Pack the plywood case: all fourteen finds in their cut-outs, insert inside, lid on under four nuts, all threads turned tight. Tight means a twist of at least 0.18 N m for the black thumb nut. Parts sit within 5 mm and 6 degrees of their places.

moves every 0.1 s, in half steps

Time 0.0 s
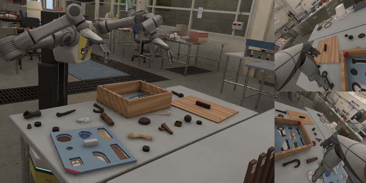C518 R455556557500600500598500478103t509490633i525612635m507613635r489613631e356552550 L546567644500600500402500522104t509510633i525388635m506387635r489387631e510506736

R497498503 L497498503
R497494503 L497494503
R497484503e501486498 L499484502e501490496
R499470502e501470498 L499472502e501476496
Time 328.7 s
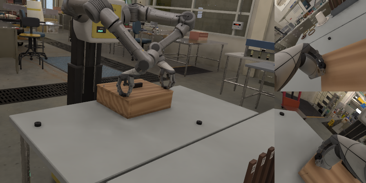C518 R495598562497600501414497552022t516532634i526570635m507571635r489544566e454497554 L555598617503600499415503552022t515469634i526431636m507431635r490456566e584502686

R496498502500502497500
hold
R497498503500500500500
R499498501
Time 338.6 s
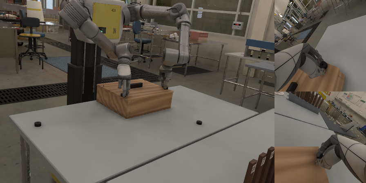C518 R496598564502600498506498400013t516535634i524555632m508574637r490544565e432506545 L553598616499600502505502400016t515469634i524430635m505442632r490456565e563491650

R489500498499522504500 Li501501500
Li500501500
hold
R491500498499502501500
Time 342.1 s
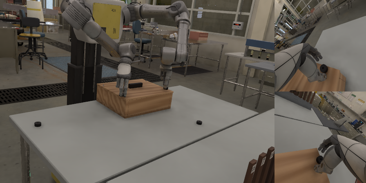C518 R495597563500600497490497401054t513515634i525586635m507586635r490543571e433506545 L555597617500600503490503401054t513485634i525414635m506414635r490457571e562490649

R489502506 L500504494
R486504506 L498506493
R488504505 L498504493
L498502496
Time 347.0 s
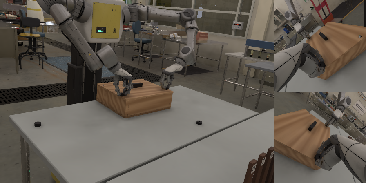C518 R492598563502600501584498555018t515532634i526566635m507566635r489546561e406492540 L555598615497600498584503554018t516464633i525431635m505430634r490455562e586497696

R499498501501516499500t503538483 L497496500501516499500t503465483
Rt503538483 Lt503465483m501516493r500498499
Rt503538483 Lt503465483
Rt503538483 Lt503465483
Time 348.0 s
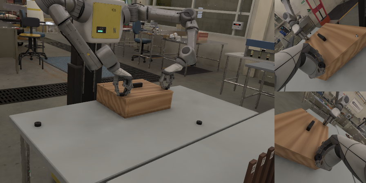C518 R492598563502600502586497551022t515529634i527567635m508568635r489546560e405492540 L555598615498600499586502551022t516467634i525429635m505428635r489453560e586496694

Rt500498500i500503500m500502500 Lt500502500i500497500m500497500
Rt499495500i500508500m500507500r500499503 Lt499507500i500495500m501493500r500502503
Ri499510500m500509500r500499506 Lt499508500i500496500m501494500r500503507
Rt500498500i499506500m499506500r500499507 Lt499507500m501497500r500503507
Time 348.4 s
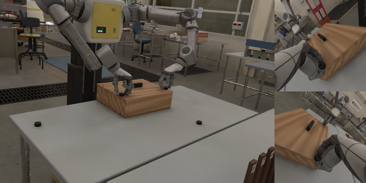C518 R492598563502600502586497551035t514525634i526576635m508576635r489545564e405492540 L555598615498600499587502550035t515474633i525424635m506422635r489456565e586496693

Ri500501500m499502500r500499506 Lt500502500m501501500r500501506
Rr501499505 Lr500500504
Rm500499500r501499504 Lm500502500r500500503
hold
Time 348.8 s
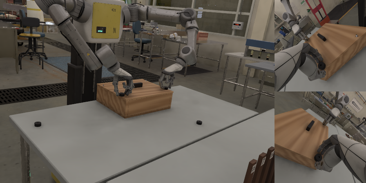C518 R492598563503600502586497551035t514525634i526576635m507577635r489544570e405492540 L555598615498600499587502550035t514475633i525424635m507423635r489457570e586496693

Lr500500501
hold
L499500501
Rt500501500i500499500m500499500 Li500501500
Rt501504500i500496500m500495500 Lt500497500i500504500m500504500
Ri500496500
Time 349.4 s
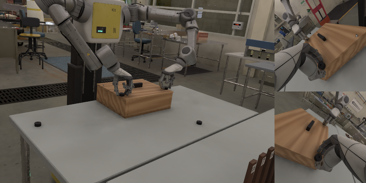C518 R492598563503600502586497551033t514526634i526575635m507575635r490544571e405492540 L555598615498600499587502550034t514475633i525424635m507424635r489457571e586497693

Rt501504500i500496500m500495500 Li500504500m500504500
Rt500503500i500496500m500495500 Lt500498500i500504500m500504500
Rt500500501i500496500m500495500 Lt500498500i500504500m500504500
Rt500498500i500495500m500495500 Lt500498500i500504500m500499500
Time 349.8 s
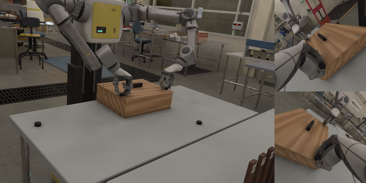C518 R492598563503600502586497551023t515529634i526570635m507568635r490544571e405492540 L555598615498600499587502550026t515471634i525430635m507429635r489457571e586497693

Ri500498500m500501500 Lt500497501i500499500
R497500500t501515496i499494498m500493497r500500499 Li500499500
R497500500t503531490i497487495m499487494r500500497 Lt501497501
Rt503531489i497486495m499485494 Lt501495500
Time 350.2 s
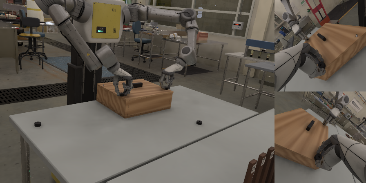C518 R492598563502600502586497551019t515531634i526568635m507567635r490544570e405493540 L555598615498600499587502550024t515469635i526429636m507427635r489457571e586497693

Rt502527490m499487494r500500497 Lt501494500
Rt503528490i498485495m500486494r500500497 Lt501488497i499506499m500505499r500500499
Rt503532488i497483494m500484493r500500497 Lt502481493i499510497m500508497r500500497
R499498501500502500500t504536485i497481493m499483492r500500497 Lt502477491i499512496m500510496
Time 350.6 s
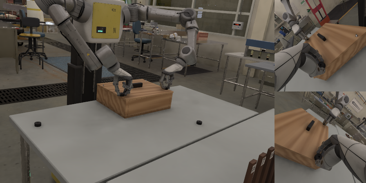C518 R492598563502600502586497551019t516532634i526568635m507566635r490544566e405493540 L555598615498600499587502550021t516466635i525430636m507428635r489457570e586497694

R499498501500510500500t502529489i497485495m499486494r500501497 L497498500500510500500t502474490i498514496m500511496r500500497
R499498501500518500500t502527490i498486495m499487494r500501497 L497498500500520500500t503473489i498514496m499512496r500500497
R499498501500528500500t502531488i497484494m500486493r500501497 L497498500500528500500t503469487i497515495m499513495r500500497
R499498501500532500500t503534485i497482493m500484492 L497498500500532500500t504465484i498517493m499514494r500500497
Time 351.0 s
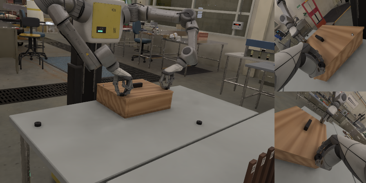C518 R492598563502600502592497540018t515532634i526567635m506566635r490545562e403492540 L555598615498600499592502540019t516466634i525431635m506430634r489456566e585497691

R497498503500534500500t504538483i496481492m500483491r499501498 L497498500500534500500t504462482i497520493m500516493r500499497
R497498503500534500500t504538483 L497498500500534500500t504462482i498520492r500499497
R497498503500532500500t503538483m498482491r500501499 L496498502500532500500t504463482r500499497e489502461
R496498504499526499500t503538483 L495498503500528500500t504463482i498522492m501514494r500499498
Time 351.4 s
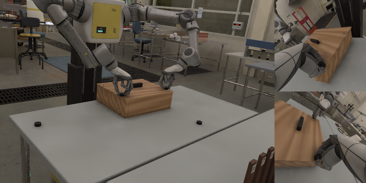C518 R492598563502600501598497519018t516532634i526567635m508566635r489546560e402492541 L556598615497600500598503519018t516465634i525430635m505431634r489455562e583498685

R497498503499518499500t503538483i497482493r500501500 L495498503500518500500t504463482
Rt503538483 Lt504463482r499498499
R499498504500504500500t503538483 Lt504463482
Rt503538483 Lt503463482
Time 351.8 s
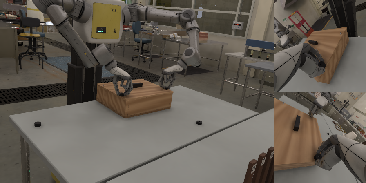C518 R492598563503600500599497512018t516532634i526567635m507566635r489547560e401492541 L556598615497600500599503512018t516465634i525430635m506431634r489453560e583498683

Rt502529489i497486495m499486494 Lt502471488i498517494m500511495
Rt500510497i499495498m500495498 Lt500490497i499506499m500504499
Rt500499500i500501500m499500500 Lt500501500i500499500m500499500
Rm499500500
Ri500501500m500501500 Li500499500m501498500
Rt500500499i500501500 Lt500499500i500499500
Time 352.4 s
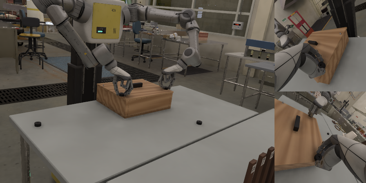C518 R492598563503600501599497512022t515529634i527568635m507568636r489547560e401492541 L555598615497600500599503512022t515468634i525428635m505431634r488453560e583498683

Rt500498499i500503500m500503499 Lt500501499i500497500m500496500
Rt499495500i499507500m500508499r500499503 Lt499507500i500494500m500491501r501502503
Rt499495500m499510499r500497506 Lt499508499i500496500m501490501r500501505
Rt499497500m500505500r500497507 Lt499506500m501495501r500501506
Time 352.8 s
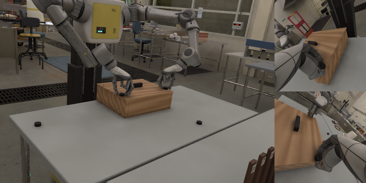C518 R492598564503600501599497511033t514525634i526575635m507575635r489545563e401492541 L555598615497600500599503511035t515474634i525423636m506422635r489455563e583498683

Rt500500501m500501501r500498507 Lt500501500i500501500m501500500r500501506
Rm500499501 Lm500503500r500501505
R499498501r500500503 Lm500503500r500501504
hold
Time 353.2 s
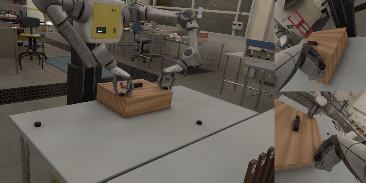C518 R492598563503600501599497511035t514525635i526576635m507576635r489543570e401492541 L555598615497600500599503511035t514475634i525424635m506423635r489456570e583498683

hold
R499490501 L499490501
R499480501 L499480501
R499464501 L499462501
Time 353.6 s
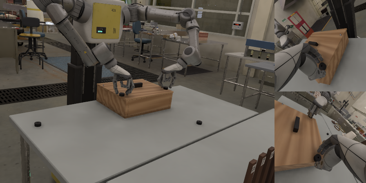C518 R492596563503600501599497511034t514525635i526576635m507576635r489543571e401490541 L555596615497600500599503511035t514475634i525424635m506424635r489456571e583497683

R499450501 L500450503
R499442504 L499442501
R500444503 L499444501
R499458501 L499458501
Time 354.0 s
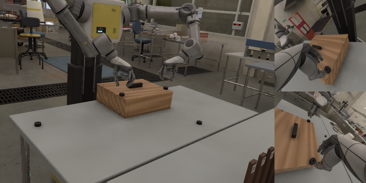C518 R492586564503600501599497511034t514525635i526576635m507576635r489543571e400480542 L555586615497600500599503511035t514475634i525424635m506424635r489456571e583489686

R499474501 L499474501
R499488501 L499488501
hold
hold
hold
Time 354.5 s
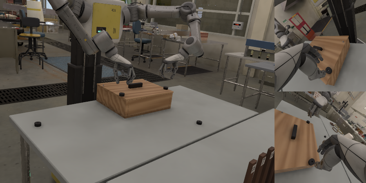C518 R491582563503600501599497511034t514525635i526576635m507576635r489543571e400477543 L555582615497600500599503511035t514475634i525424635m506424635r489456571e583487686

hold
B507500500
B518499501
B529498502
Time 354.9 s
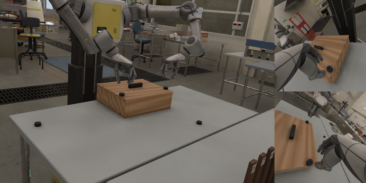C518 R493582562503600500599497511034t514525635i526576635m507576635r489543571e402477540 L556582613498600499599503511035t514475634i525424635m506424635r489456571e585487684

B536498502
B539498502
B536498502
R496494507 B527498502
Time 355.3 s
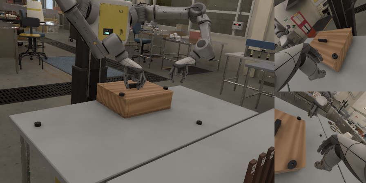C518 R505583549503600501599497512034t514525635i526576635m507576635r489543571e413477528 L568583600497600500599503512035t514475634i525424635m506424635r489456571e595488673

B515499501
hold
hold
hold
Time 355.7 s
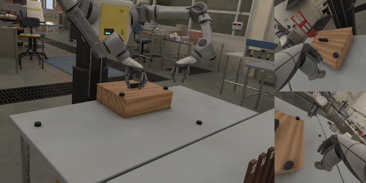C518 R506582547503600501599497512034t514525635i526576635m507576635r489543571e415476525 L569582599497600500599503512035t514475634i525424635m506424635r489456571e597487671

hold
hold
R501500499
hold
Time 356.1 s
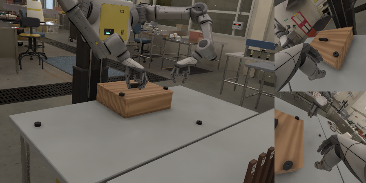C518 R507582546503600501599497512034t514525635i526576635m507576635r489543571e416477525 L570583598497600500599503512035t514475634i525424635m506424635r489456571e597488670

L497496506
hold
hold
R493502499500498500500t500499500i500501501m500501500 L503504497500496500500t500502500i500497500m500498500
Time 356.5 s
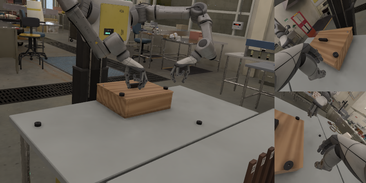C518 R506582547503600501599497512034t514525635i526576635m507576635r489543571e415477525 L569582599497600500599503512035t514475634i525424635m506424635r489456571e597487670

R483504495500496500500t500497500i500504501m500503500 L505508491500490500500t499503500i500496500m500497500
R468508490500494500500i500503500 L510514482500480500500
R453514487500490500500 L517522475500470500500
R432522479500486500500 L525534463500458500500
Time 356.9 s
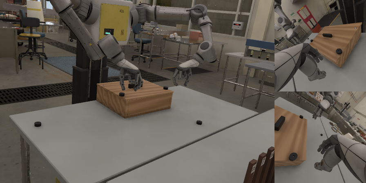C518 R499585544503600501598497518040t514523635i526579635m507579635r489543571e409479525 L573587594497600500596503529041t514478634i525420636m506421635r489456571e597490670

R419526473500484500500 L532542453499448499500
R409530469500482500500 L537550444499440499500
R405532468500480500500 L542554438499434499500
R402532468501478501500 L544558437499430499500
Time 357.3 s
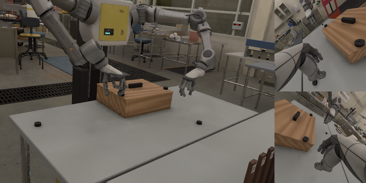C518 R482591538503600501595497530040t514522635i526579635m507579635r489543571e392484528 L580596583497600499578503562041t514478634i525420636m506421635r489456571e597499668

R401532467501478501500 L544558437499430499500
R401534467500478500500 L546558437497430497500
R402534468499480501500 L544556437497430497500
R403532467500480503500 L538552443497436497500
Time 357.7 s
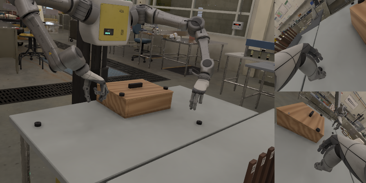C518 R459599530503600501589497546040t514522635i526579635m507579635r489543571e379488532 L590610568498600498533502594041t514478634i525420636m506421635r489456571e595509663

R403532467500478503500 L536546449497442497500
R402532468500478500500 L530538457497452497500
R402532468500480500500 L524528468499462499500
R402532468499480501500 L516518479500474497500
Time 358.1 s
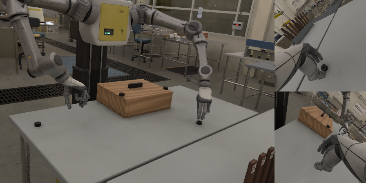C518 R441605523503600502582496558040t514522635i526579635m507579635r489543571e372491535 L596617560499600498504502600041t514478634i525420636m506421635r489456571e591515656

R404532469499480501500 L508512488500484497500
R405532468500478503500 L503504494
R405532468500478503500 L501500501499498499500
R409530469499480501500
